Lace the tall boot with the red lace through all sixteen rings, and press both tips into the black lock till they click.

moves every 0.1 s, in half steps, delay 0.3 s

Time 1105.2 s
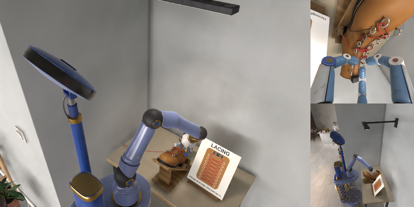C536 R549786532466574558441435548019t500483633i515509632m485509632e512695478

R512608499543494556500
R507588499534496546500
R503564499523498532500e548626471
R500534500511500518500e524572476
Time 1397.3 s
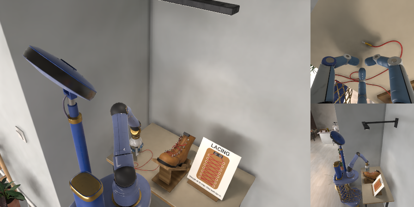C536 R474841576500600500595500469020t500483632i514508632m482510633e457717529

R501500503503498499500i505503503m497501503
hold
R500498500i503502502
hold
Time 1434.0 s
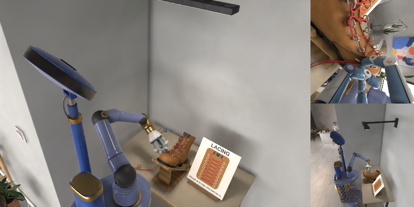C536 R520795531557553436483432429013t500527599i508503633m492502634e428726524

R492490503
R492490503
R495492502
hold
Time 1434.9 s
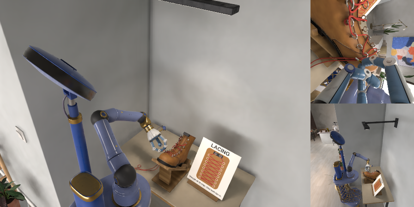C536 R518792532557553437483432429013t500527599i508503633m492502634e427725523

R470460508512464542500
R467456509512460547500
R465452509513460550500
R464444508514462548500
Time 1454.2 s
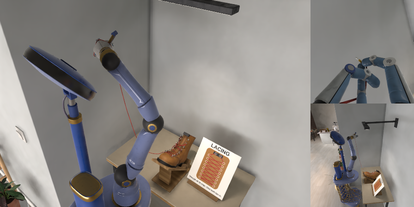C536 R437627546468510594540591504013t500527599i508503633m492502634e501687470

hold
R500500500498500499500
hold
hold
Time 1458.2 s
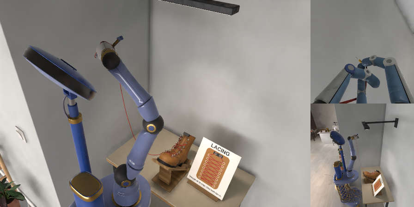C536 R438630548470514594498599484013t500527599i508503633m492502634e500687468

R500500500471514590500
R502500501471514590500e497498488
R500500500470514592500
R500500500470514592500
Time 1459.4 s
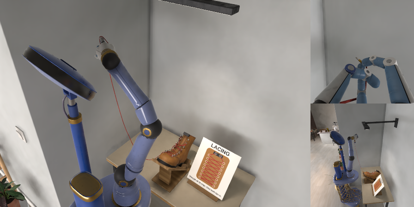C536 R438630548470514594416449480013t500527599i508503633m492502634e498685459

R499500502472514592500
R502500501472514592500e491498485
R500500500471514590500
R500500500471512590500
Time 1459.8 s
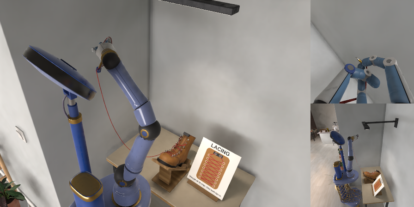C536 R439630548470513595466406503013t500527599i508503633m492502634e496684455

R500500500471514590500e491496485
R503500499471514590500
R502500501472514591500
R500500500472514591500
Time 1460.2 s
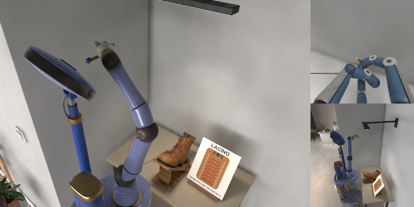C536 R438630548471514595541412526013t500527599i508503633m492502634e494684452

R500500500470514592500e487498490
R500500500471512590500
R501500503471512588500
R502500501476512577500
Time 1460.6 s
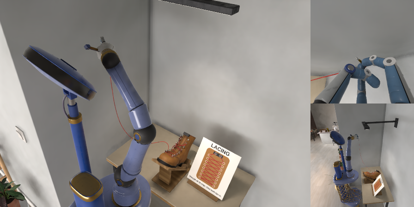C536 R438630548471514595584456532013t500527599i508503633m492502634e491683449

R500498500481510562500e493500492
R500500500487508544500
R500500500490504528500
R500500500496502514500
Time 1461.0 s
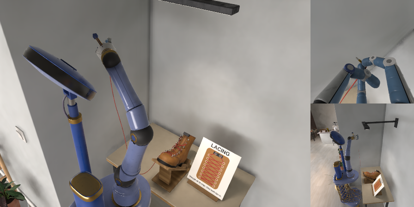C536 R438630548470514594595514528013t500527599i508503633m492502634e488683446

hold
R503500499500500500500
hold
hold
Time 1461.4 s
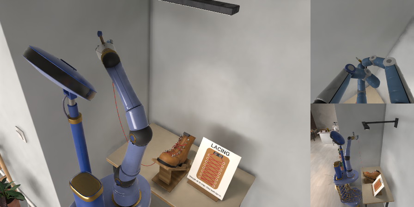C536 R438630548471514595593528525013t500527599i508503633m492502634e488683446

hold
hold
hold
hold
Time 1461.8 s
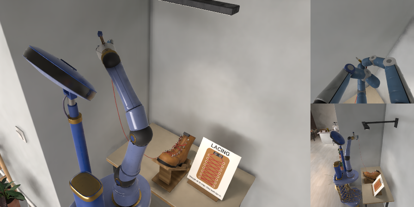C536 R439630548470514594593528525013t500527599i508503633m492502634e488683446

hold
hold
hold
hold
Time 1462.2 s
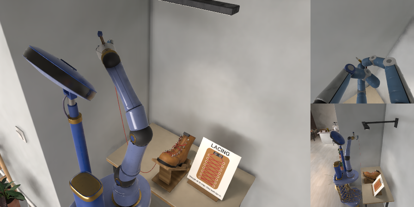C536 R439630548470514594593528525013t500527599i508503633m492502634e488683446

hold
hold
hold
hold
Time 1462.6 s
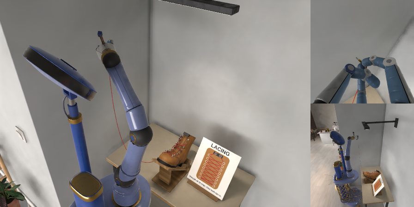C536 R439630548470514594593528525013t500527599i508503633m492502634e488683446

hold
hold
hold
hold
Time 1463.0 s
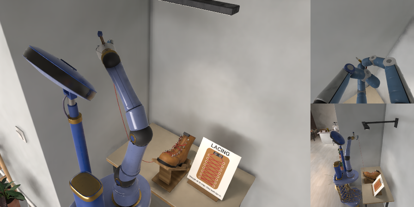C536 R439630548470514594593528525013t500527599i508503633m492502634e488683446

hold
hold
hold
hold
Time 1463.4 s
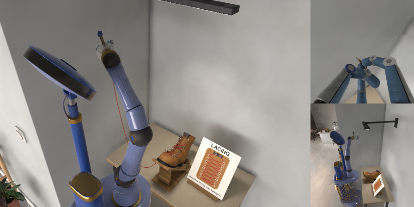C536 R439630548470514594593528525013t500527599i508503633m492502634e488683446

hold
hold
hold
hold
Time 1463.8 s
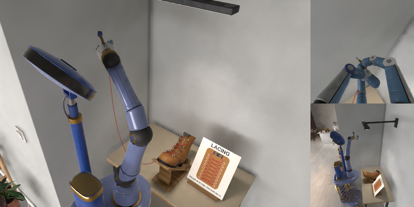C536 R439630548470514594593528525013t500527599i508503633m492502634e488683446

hold
hold
hold
hold
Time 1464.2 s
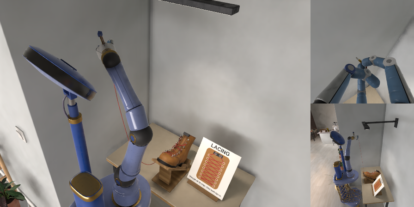C536 R439630548470514594593528525013t500527599i508503633m492502634e488683446

hold
hold
hold
hold
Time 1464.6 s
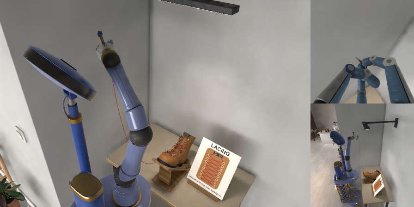C536 R439630548470514594593528525013t500527599i508503633m492502634e488683446

hold
hold
hold
hold
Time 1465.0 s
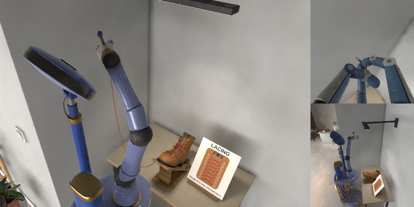C536 R439630548470514594593528525013t500527599i508503633m492502634e488683446

R508520506491502496500
R520546513483504490500
R530568520475506487500
R536580523471506482500e504500511
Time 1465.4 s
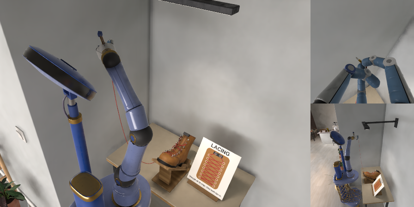C536 R439632548471517594593527524013t500527599i508503633m492502634e488683446

R537586525469506482500e502498516
R537588525467508481500e495498515
R538588524467508481500e489496515
R538586524467506481500e486494518
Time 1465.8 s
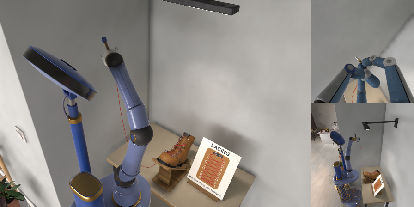C536 R448651554479541589597519514013t500527599i508503633m492502634e489683447

R538588524467506481500e483494519
R534588522468504479500e482494520
R533590515467490476500e490496522
R533594510466474474500e498498523
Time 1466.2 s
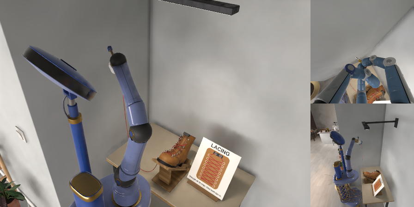C536 R455669558489560579599509507013t500527599i508503633m492502634e487682451

R532594506467466472500e497498525
R531594505465462471500e490496528
R529592504465462471500e481494533
R529594504465464471500e470494533
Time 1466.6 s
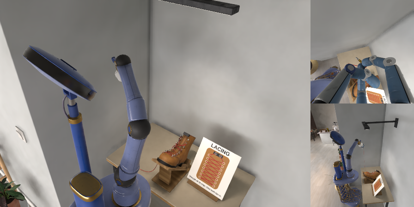C536 R462689560492579561597493522013t500527599i508503633m492502634e486681455

R530594502467464472500e456494535
R529592500466462474500e445494534
R528586495472456479500e455496526
R527578493480450482500e471498516
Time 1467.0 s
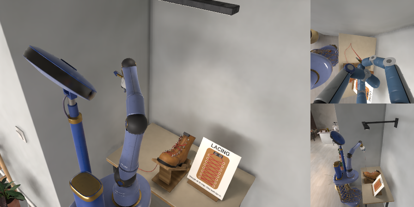C536 R469713560497594534582483554013t500527599i508503633m492502634e480680462

R530570487486446487500e490500508
R528568486486442492500e498500504
R531566485488440492500
R529566484488440492500e532504506
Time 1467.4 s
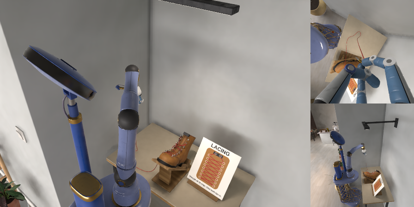C536 R474728559499598520559484579013t500527599i508503633m492502634e473680466

R529566484488442492500e559510509
R528568486488440492500e569514513
R528566486490442493500e564514513
R524562485490444493500e555516514
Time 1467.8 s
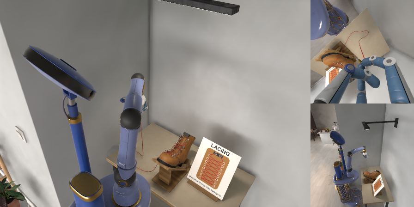C536 R481745555497600509513492599013t500527599i508503633m492502634e480681467

R519548487491456496500e542514514
R514532493493470497500
R506516496497484497500
R501506498
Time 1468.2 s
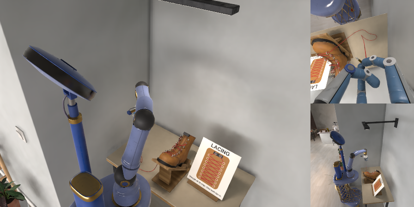C536 R485756552499600502478498598013t500527599i508503633m492502634e492684470

hold
hold
hold
hold
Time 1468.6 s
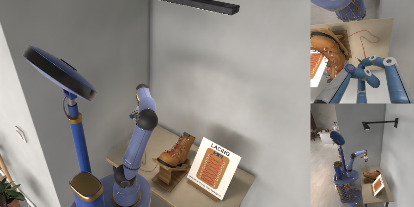C536 R486758552500600500471500596013t500527599i508503633m492502634e494684471

hold
hold
hold
hold
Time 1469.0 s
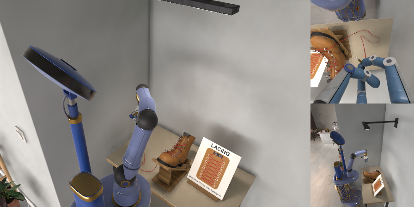C536 R486758552500600501472500596013t500527599i508503633m492502634e494684471

hold
hold
R501498498
R502490496
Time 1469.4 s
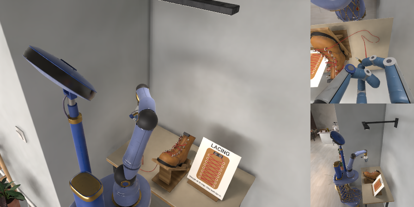C536 R486758552500600501472500596013t500527599i508503633m492502634e494684471

R501480494
R500468489499502502500
R500462485e467488481
R499464482e441482480
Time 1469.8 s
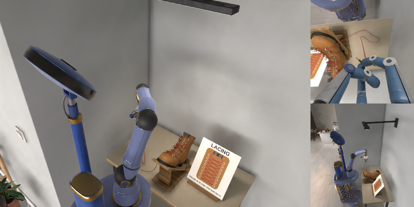C536 R486756551500600501472499596013t500527599i508503633m492502634e493684470

R494470484e423482485
R494478489e422486493
R497486492e437490498
R497490492e463496499
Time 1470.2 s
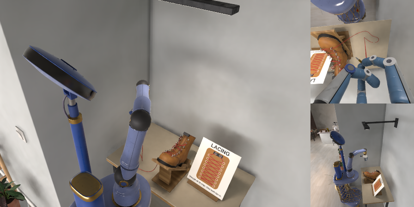C536 R486748548500600501472499596013t500527599i508503633m492502634e482681466

R497492492e482498496
R495490491e489500495
R493492492e492498494
R493496492e494498495
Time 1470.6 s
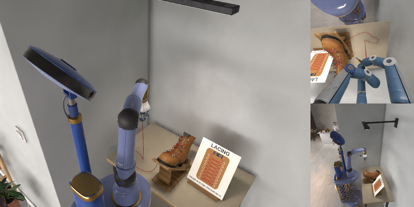C536 R485746546500600501472499596013t500527599i508503633m492502634e473680465

R492500494e491498496
R492504494e490500498
R491510496e490500498
R490514498497498501500e491500500
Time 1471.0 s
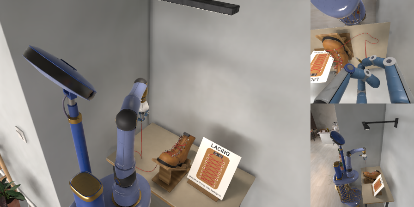C536 R483744545500600501472499596013t500527599i508503633m492502634e471679464

R492518499e492500503
R494520499e493500501
R496522498e493500501
R496522500e493500501
